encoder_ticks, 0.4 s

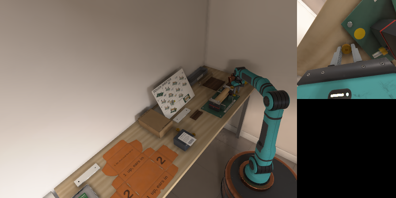R joints 64 5 104 0 72 -15, 337 -568 14, 0 0 -100, 76 65 0, 29. Base. Camera 349 1047 1269, 39 -66 -64, -90 -41 -13
2778,2102,3226,2050,2862,1882,29,0,0,2048

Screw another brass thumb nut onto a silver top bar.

2777,2099,3217,2049,2875,1882,23,0,0,2048
